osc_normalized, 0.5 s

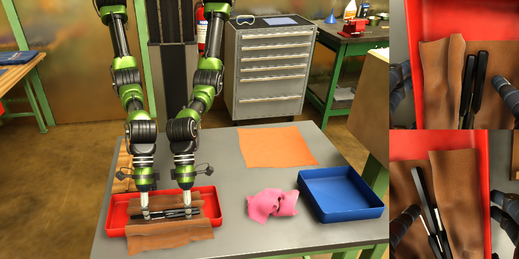R 719 -24 880, -2 0 -100, -100 -4 2, 88, tips 0 -53 146, 12 52 146, -12 52 146. L 712 96 880, -3 0 -100, 99 11 -3, 98, tips 0 58 145, 12 -57 147, -12 -57 147. Base. Camera 1353 162 1560, -84 -4 -54, -3 100 -4

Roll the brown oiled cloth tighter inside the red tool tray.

[0.009, 0.001, 0.170, -0.002, -0.031, 0.000, -0.31, 0.000, 0.020, -0.001, 0.000, -0.016, 0.000, 0.000, -0.016, 0.000, 0.007, 0.003, 0.163, 0.011, -0.034, 0.000, -0.49, 0.000, -0.020, 0.000, 0.000, 0.022, -0.001, 0.000, 0.019, 0.001, 0.000, 0.000, 0.000]
